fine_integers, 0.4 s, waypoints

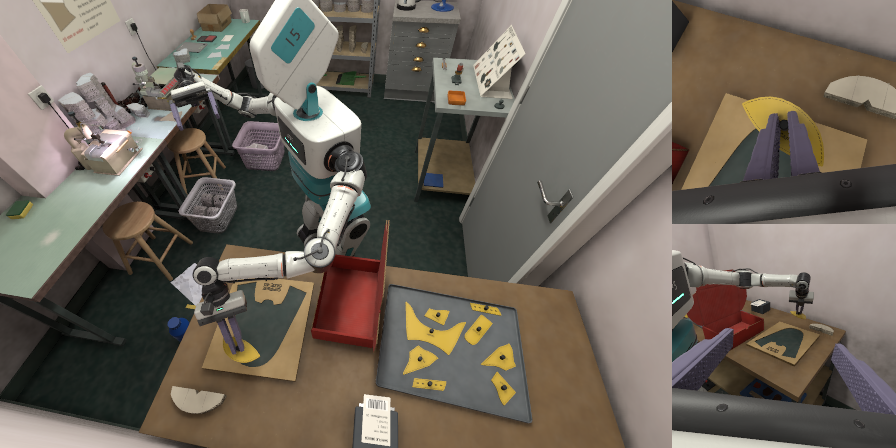R 392 -278 428, 14 96 -23, 98 -16 -10, 128. L 595 469 151, 11 54 -84, 98 -21 0, 12. Base. Camera 477 860 1078, -31 -53 -79, -85 53 -2
39222,-27809,42806,-15387,-12080,-11163,12800,59541,46890,15135,-21055,-16986,-6253,1153,0,0,0

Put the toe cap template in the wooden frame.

39216,-27840,42809,-15382,-12076,-11163,12800,57976,46676,7161,-18377,-19530,-5346,0,-30,7,-1
